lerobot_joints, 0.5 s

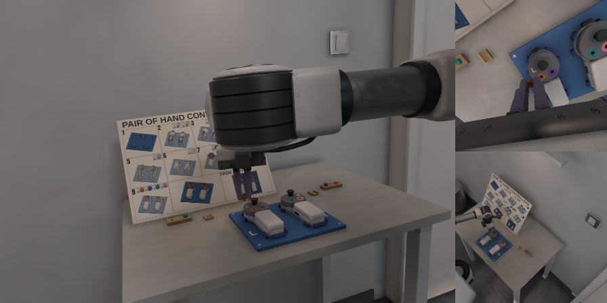R joints -90 90 93 112 91 87 -7, 620 261 80, 0 0 -100, -25 -97 0, 11. Torso joints 593. Base. Camera -54 492 361, 93 -28 -23, -31 -95 -9
{"j1.pos": -90.3, "j2.pos": 90.3, "j3.pos": 93.2, "j4.pos": 111.9, "j5.pos": 91.0, "j6.pos": 87.0, "j7.pos": -7.4, "grip.pos": 10, "t1.pos": 593.5, "forward.pos": 0.0, "left.pos": 0.0, "turn_left.pos": 0.0}

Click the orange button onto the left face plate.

{"j1.pos": -91.0, "j2.pos": 89.4, "j3.pos": 94.6, "j4.pos": 115.3, "j5.pos": 92.0, "j6.pos": 86.1, "j7.pos": -9.9, "grip.pos": 0, "t1.pos": 593.5, "forward.pos": -0.1, "left.pos": -0.1, "turn_left.pos": 0.0}
